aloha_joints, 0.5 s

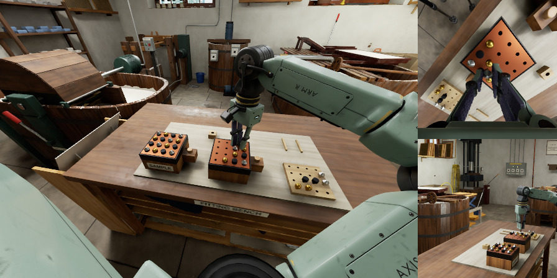R joints 43 115 -67 111 -58 101 -79, 596 135 169, 0 0 -100, 42 91 0, 18. Torso joints 606. Base. Camera 230 43 486, 66 39 -64, 51 -86 0
[0.759, 2.013, -1.163, 1.935, -1.010, 1.757, -1.386, 0.15, 0.606, 0.000, 0.000, 0.000]

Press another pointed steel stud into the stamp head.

[0.645, 1.990, -1.153, 1.937, -1.022, 1.770, -1.268, 0.00, 0.606, 0.000, 0.000, 0.000]
